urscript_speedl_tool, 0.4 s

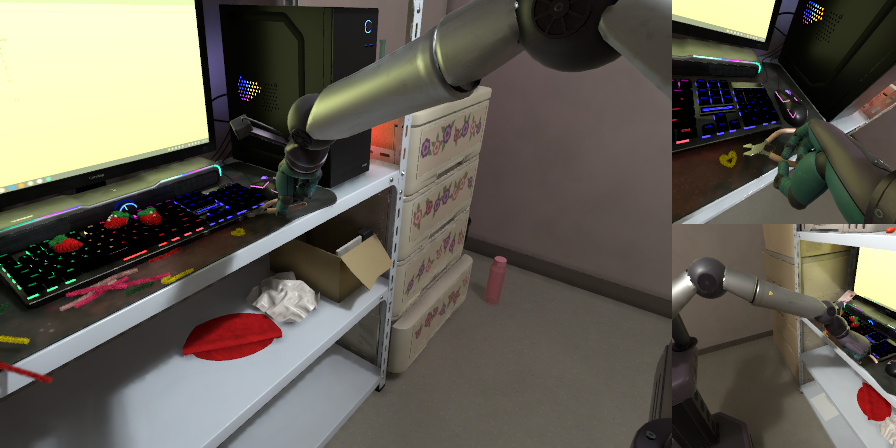R -94 343 713, -22 97 0, -6 -1 100, 0, tips 18 37 105, 19 54 108, 6 45 62, -10 43 56, -22 42 51. Camera 374, 1 45 89, 100 -2 0

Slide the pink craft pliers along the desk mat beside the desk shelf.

speedl(in_tool([-0.020, 0.019, -0.001, 0.00, 0.00, 0.02]), a=5)
rq_move(255)
set_thumb([0.000, 0.000, 0.000])
set_index([0.000, 0.000, 0.000])
set_middle([0.000, 0.000, 0.000])
set_ring([0.000, 0.000, 0.000])
set_little([0.000, 0.000, 0.000])
